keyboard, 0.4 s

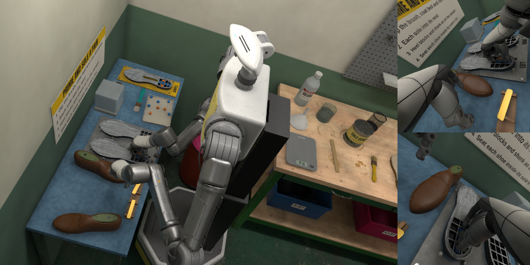R 40 1417 956, 0 100 0, -95 0 30, 3, tips 17 37 122, 19 66 124, 7 47 74, -11 45 66. L -17 1336 775, 1 100 0, 63 -1 -77, 45, tips 12 -9 132, 16 -93 134, 7 -47 80, -11 -43 71. Base. Camera 1439, 18 76 62, 97 -24 0

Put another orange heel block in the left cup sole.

R> d1 r17 w4 index 0 -1 -1 middle -1 0 1 ring 0 -1 2
